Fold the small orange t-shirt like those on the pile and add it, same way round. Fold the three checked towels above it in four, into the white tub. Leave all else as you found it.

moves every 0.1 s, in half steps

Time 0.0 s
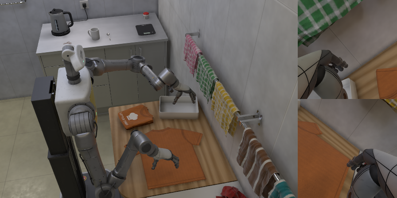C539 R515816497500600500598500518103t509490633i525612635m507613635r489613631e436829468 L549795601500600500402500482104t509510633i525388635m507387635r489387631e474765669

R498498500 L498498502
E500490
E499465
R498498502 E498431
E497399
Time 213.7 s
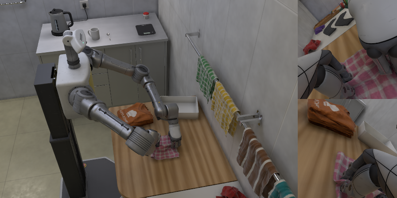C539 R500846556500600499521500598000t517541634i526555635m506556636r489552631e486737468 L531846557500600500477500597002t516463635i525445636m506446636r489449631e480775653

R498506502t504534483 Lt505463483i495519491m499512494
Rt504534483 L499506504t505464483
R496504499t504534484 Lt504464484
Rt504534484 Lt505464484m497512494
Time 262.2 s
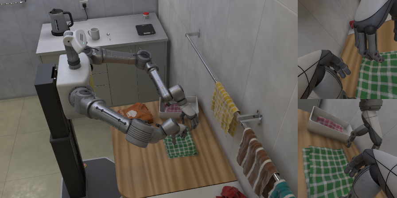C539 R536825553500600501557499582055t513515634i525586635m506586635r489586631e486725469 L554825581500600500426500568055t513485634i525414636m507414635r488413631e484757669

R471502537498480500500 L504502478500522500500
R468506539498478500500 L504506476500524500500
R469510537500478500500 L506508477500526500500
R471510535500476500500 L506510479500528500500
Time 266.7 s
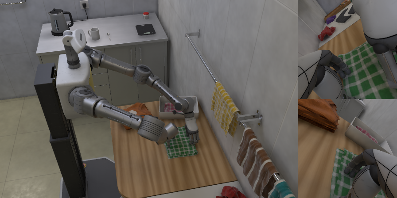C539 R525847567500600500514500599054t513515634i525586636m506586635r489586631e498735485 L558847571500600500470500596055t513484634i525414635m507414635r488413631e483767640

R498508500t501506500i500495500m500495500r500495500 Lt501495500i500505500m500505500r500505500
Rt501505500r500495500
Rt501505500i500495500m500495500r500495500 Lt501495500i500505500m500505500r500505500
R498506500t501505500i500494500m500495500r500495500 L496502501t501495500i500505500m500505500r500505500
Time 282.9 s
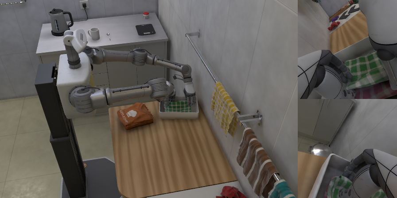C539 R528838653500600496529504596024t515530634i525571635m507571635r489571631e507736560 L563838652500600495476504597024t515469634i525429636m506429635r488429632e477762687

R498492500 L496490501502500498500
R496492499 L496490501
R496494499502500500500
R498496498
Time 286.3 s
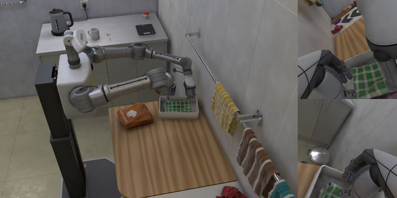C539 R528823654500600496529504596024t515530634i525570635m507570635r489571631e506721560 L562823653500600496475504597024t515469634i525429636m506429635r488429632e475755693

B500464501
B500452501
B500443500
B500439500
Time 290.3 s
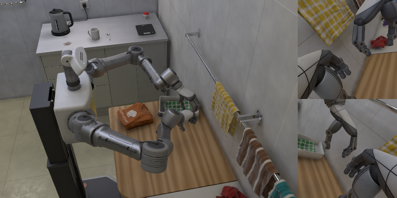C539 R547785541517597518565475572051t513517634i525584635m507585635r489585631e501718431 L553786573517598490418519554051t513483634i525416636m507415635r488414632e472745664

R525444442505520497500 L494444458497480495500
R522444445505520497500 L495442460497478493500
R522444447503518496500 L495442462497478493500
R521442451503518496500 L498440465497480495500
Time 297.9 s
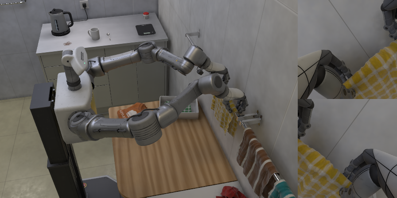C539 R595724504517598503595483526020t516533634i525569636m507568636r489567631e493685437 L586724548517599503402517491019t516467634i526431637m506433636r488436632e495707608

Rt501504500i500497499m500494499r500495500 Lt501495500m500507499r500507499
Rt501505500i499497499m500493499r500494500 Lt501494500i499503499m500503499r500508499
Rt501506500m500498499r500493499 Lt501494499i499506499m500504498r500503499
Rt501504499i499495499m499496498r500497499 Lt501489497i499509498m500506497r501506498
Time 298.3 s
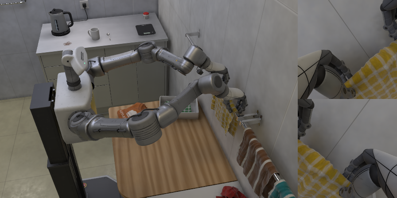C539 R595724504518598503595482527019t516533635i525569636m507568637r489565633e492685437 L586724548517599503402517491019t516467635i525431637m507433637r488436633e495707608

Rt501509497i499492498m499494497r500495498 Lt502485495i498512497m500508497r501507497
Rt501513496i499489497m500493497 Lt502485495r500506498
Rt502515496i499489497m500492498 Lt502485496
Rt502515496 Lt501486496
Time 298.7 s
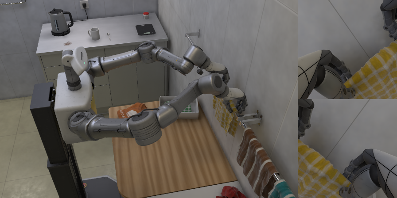C539 R595724504518598503595482527018t516533635i525568636m507567637r489565633e492685437 L586724548517599503402517491018t516466635i525431637m507433637r488436633e495707608

Rt502515496 Lt501486496
Rt502515496 Lt501486496
Rt502515496 Lt501486496
Rt502515496 Lt501486496
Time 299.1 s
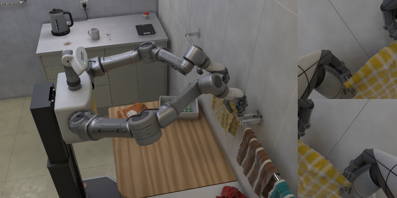C539 R595724504518598503595482527018t516533635i525568636m507567637r489565633e492685437 L586724548517599503402517491018t516466635i525431637m507433637r488437633e495707608

Rt502515496 Lt501486496
Rt502515496 Lt501486496
Rt502515496 Lt501486496
Rt502515496 Lt501486496
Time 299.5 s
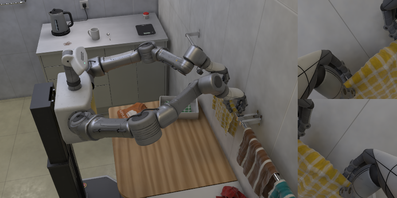C539 R595724504518598503595482527018t516533635i525568636m507567637r489565633e492685437 L586724548517599503402517491018t516466635i525431637m507433637r488437633e495707608

Rt502515496 Lt501486496
Rt502515496 Lt501486496
Rt502515496 Lt501486496
Rt502515496 Lt501486496
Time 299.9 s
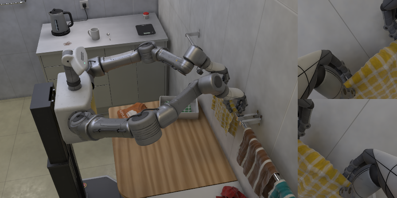C539 R595724504518598503595482527018t516533635i525568636m507567637r489565633e492685437 L586724548517599503402517491018t516466635i525431637m507433637r488437633e495707608

Rt502515496 Lt501486496
Rt502515496 Lt501486496
Rt502515496 Lt501486496
Rt502515496 Lt501486496
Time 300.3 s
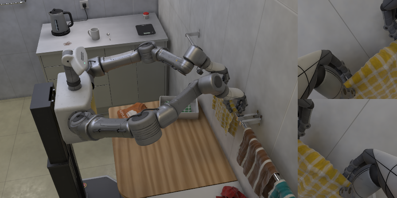C539 R595724504518598503595482527018t516533635i525568636m507567637r489565633e492685437 L586724548517599503402517491018t516466635i525431637m507433637r488437633e495707608

Rt502515496 Lt501486496
Rt502515496 Lt501486496
R492500500t502515496 Lt501486496
R492498500t502515496 L492498500t501486496
R490494500t501514496 L490494500t501486496
R490492500t501514496 L490492500500498500500t501486496
R490492500t501514496 L490492500t501486496
R489492502t501514496 L488492500t501486496
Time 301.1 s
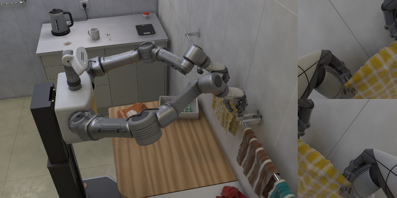C539 R594723503518598503595482527015t516536634i525567636m507567637r489563632e492685437 L586722548517598503402517490015t516464634i525433636m507434637r488437633e495707607

R489494502t501512497 L490494500t501490497i500509497
R494498501t500503499i499494498m500495498 L494500499t500497499i500506498m499505498
R496502501t499499500 L494500499t499500500
R494500501t499500500i499495499 Lt499499500i499505499m500504499r500501499
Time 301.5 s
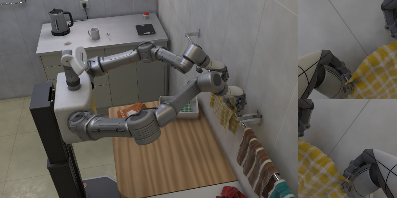C539 R594721504518598503595482526004t518544632i525563635m507564636r489561631e492685437 L585721548517598503402517490004t518457632i525437635m506436635r488442631e494706607

R492498500500500502500t499503499m500496498 L492498499t499497500m500504499
R492496500t500504499i499494498r500499500 L492496500t500496499i499506499m500504499
R492496500t500504499m499495498 L492494500t500496498i499506498m500505498
R494496501t500504499 L494494501t500496498
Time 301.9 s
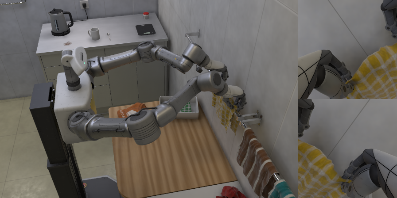C539 R593720503517598503595483526001t518544632i524560634m507562635r489560631e492684437 L585720547517598503402517490000t518455632i524439635m507439635r488443630e494705607

R496494501t500504499r500499500 L494494501t500496499i500505498m500504499
R496494501t500504499 Lt500496499
R495492503t500504498i500496499 L495494503t500496499
R493492503t500504498r500499500 L495492503t500496499
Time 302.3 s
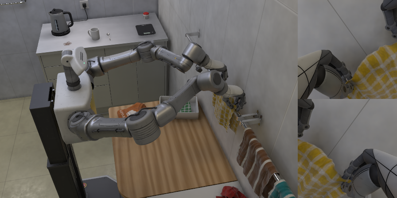C539 R593719503517599503595483526000t518544632i524560634m506561635r489559631e491684437 L585719547517599503402517490000t518455632i525440635m507441635r488443630e494705607

Rt500504499 Lt500495499
R496496501t500504499 L494496501t500495499
Rt500505499r500499500 Lt500495499i499505499
Rt500505499 Lt500495499
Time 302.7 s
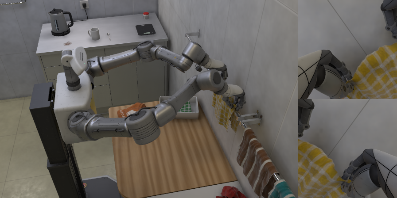C539 R593719503517599503595483526000t518544632i525560634m506561634r489558631e491684437 L584719547517599503402517490000t518455633i525440635m507440635r488443630e494705607

Rt500505499 Lt500495498m500504499
Rt500505499i499496499r500499500 Lt500494498i499506498
R495496503t500505498m500497499 Lt500494498
R493496503t500505498 Lt500493498
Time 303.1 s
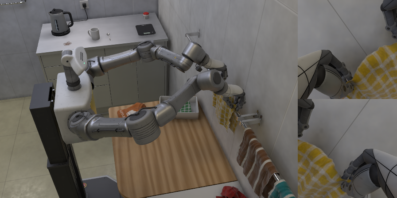C539 R593719503517599503595483526000t518545633i524560635m506561635r489557631e491684437 L584719547517599503402517490000t518455633i525441635m507441635r488443630e494705607

Rt500505498i499495498m500496499r500499500 Lt500493498m499504498
Rt500506498 Lt500493498i499506498
Rt500506498 Lt500493498
Rt500506498r500499500 Lt500493498
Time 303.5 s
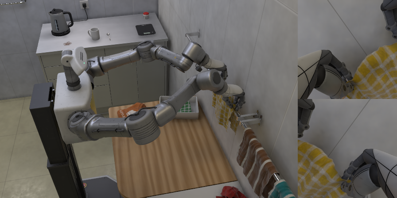C539 R592719503517599503595483526000t518544633i524559635m506560635r489556631e491684437 L584719547517599503402517490000t518455633i525440635m506441635r488443630e494705607

Rt500506498 Lt500493498
Rt500506498 Lt500493497
Rt500506498r500499500 Lt500493497
Rt500506498 Lt500493497
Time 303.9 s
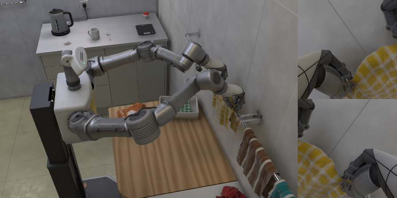C539 R592719503517599503595483526000t518544633i524559635m506560635r489555631e491684437 L584719547517599503402517490000t518455633i525440635m506441635r488443630e494705607

Rt500506498 Lt500493498i499507498
Rt500506498 Lt500493498m500504499
Rt500506498 Lt500493498
Rt500506498 Lt500492497
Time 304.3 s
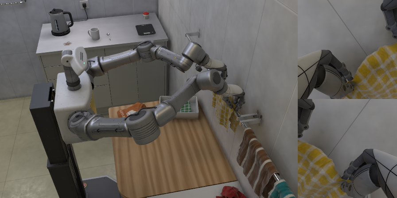C539 R592719503517599503595483526000t518544633i524559635m506560635r489554631e491684437 L584719547517599503402517490000t518456633i525441636m506442636r488443630e494705607

Rt500506498 Lt500492497m500504498
Rt500506498 Lt500492497
Rt500506498 Lt500492497
R495492503t501514495i499491497m500495498r500499499 L495492503t501484494i498511496m500506497r500501500
R495482503t502521491i498487495m500493497r500498499 L495482503500500498500t502476489i497515493m499509495r500502499
R493468503500500498500t502522490i498486494r500497499 L493470503t503475489i497516493
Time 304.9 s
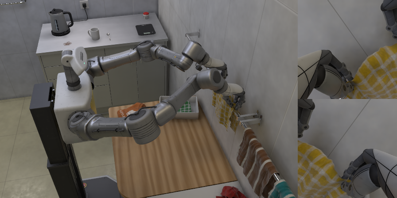C539 R592717503517599503595483527000t518545633i524559635m506559635r489553630e491683437 L584717547517598503402518490000t518455633i526441636m506443635r488444630e494704606

R492458500501500496500t502522490m500492497r500498499 L492458500501500496500t503476489
R488448500501502494500t502522490i498485494 L488450500501500494500t502476489
R486442499501502492500t502522490e491482506 L484444501501500492500t502476489
R484442499501500492500t502522490m499492496 L482442501501500492500t502477489
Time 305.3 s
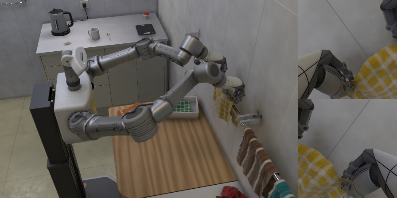C539 R591706503521598504594478526000t518546633i525559635m507559635r489551629e489681437 L583706547521598504403522490000t518454633i528441636m505443635r488444630e492699605

R480442498501500494500t502523490 L480442500501500494500t502477489
R476442498501500494500t502523490 L476444500501500494500t502477489e487468495
R470444496501500492500t502522490 L470442498501500492500t502477489
R462444497501500492500t502522489i496484493m500492496 L462442497501500492500t502477489
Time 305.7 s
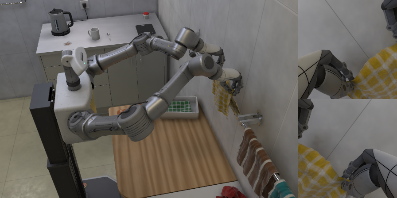C539 R587696502525597505593474525000t518546633i526559635m506558635r489551629e485677435 L579696547526597505404526491000t518454633i528441636m505443635r488444630e490692605

R454444495501500492500t502522489 L454446494501502492500t502477489
R450454495501500492500t502523489 L450456493501502492500t502477489
R448468494501500492500t502522489 L448470494501500492500t502477489
R447486492t502522489e471498472 L444486494t502477489
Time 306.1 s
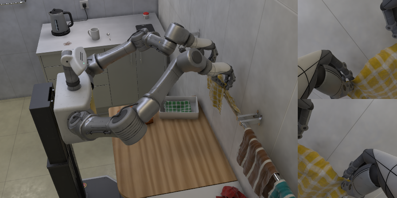C539 R578687501531595506591468525000t518546633i525559635m506558635r489551629e479676430 L570687545531595506406532492000t518454633i528441636m505443635r488444630e488688608

R443502491500500498500t502522489 L441502491500500498500t502477489
R438514493t502523489 L439516491500500498500t502477489
R436524492500500498500t502523490 L438524493t502477489
R446528494t502523490 L446528494t502477489e501510518
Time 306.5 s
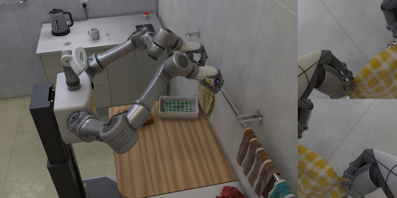C539 R564690498534594506591466525000t518546633i525559635m506558635r489551629e472678422 L556690542534594506406534492000t518454633i528441636m505443635r488444629e487689613

R460532495t502522489 L458532494t502477489e503512515
R472536499t502523489 L472538499t502477489e506518513
R480540500t502523489m500492496 L480542500t502477489
R483548503t502523489 L483548503500500500500t502477489
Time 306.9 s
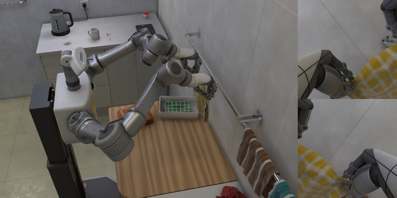C539 R559698497533594506591466525000t518546633i525560635m506558635r489551629e469682417 L551699542534594506406534492000t518454633i528441636m505443635r488444629e488692617

R485552503t502523489 L485554503t502477489
R485558503t502523489 L485558503t502477489
R485560503t502523489e498514489 L485560503t502477489
R487562504t502523489 L487562504t502477489
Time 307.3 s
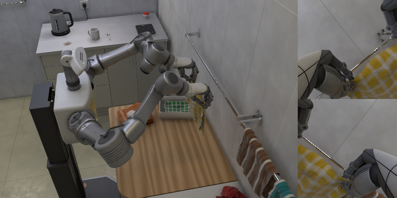C539 R557710498533594506591466525000t518546633i525560635m506558635r489551629e468685414 L549710542534594506407534491000t518454633i528441636m505443635r488444629e490699620

R487562506t502523489 L487564504t502477489
R487566506t502523489 L487566506t502477489e508536514
R487564504t502523489 L487564504t502477489e506532513
R487560502t502523489 L487562504500500502500t502477489
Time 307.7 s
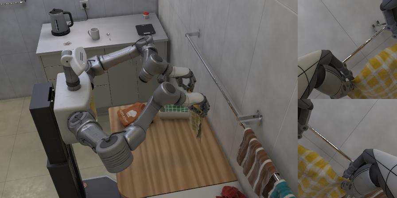C539 R555725498533594506591466525000t518546633i525560635m506558635r489551629e468690412 L547725542534594506406534491000t518454633i528441636m505443635r488444629e492707623

R486558501t502523489 L485558503t502477489
R484558501500498502500t502523489 L484558501499500504500t502477489
R481556503499498504500t502523489 L482556501499500506500t502477489
R481556503499500506500t502523489 L482556501499500506500t502477489
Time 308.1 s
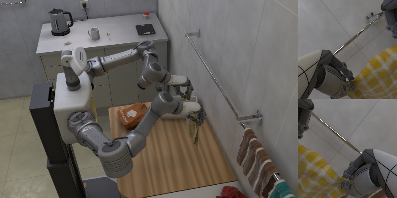C539 R552736498532595506591468526000t518546633i525560635m506558635r489551629e469694410 L544736542532595506406532491000t518454633i528441636m505443635r488444629e493714625

R484554501499500506500t502523489 L482556501499500506500t502477489
R484554501499500506500t502523489e508510500 L484554501t502477489
R482554501499500506500t502523489e508510500 L482554501499500504500t502477489
R480554500t502523489e508512500 L480556500499500506500t502477489
